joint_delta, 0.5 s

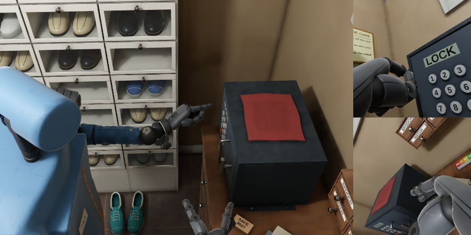R joints 28 26 -21 130 -126 57 -86, 470 -37 1102, -1 100 -7, 96 -1 -27, 96, tips 17 -13 122, 29 106 124, 6 107 125, -18 107 121. L joints -13 27 4 115 -70 -34 114, 501 444 930, 88 19 -43, -30 -47 -83, 0, tips 35 -77 95, 29 -107 123, 6 -40 65, -13 -38 60. Torso joints 354. Camera 379 -542 1963, 1 69 -72, 100 -3 0

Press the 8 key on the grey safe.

R499500500499500499499500 L506509438405396563518500t501500500i501496497m500500500r500500500
